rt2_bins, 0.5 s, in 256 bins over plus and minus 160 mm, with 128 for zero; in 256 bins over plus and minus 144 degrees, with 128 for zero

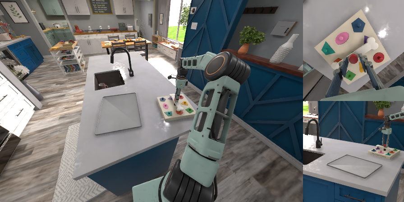R 561 -258 113, 0 0 -100, 91 -42 0, 43. Base. Head -16 41. Camera 1 112 629, 73 -20 -65, -27 -96 0

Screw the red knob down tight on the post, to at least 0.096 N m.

0 128 128 128 128 128 180 176 128 128 128 128 128
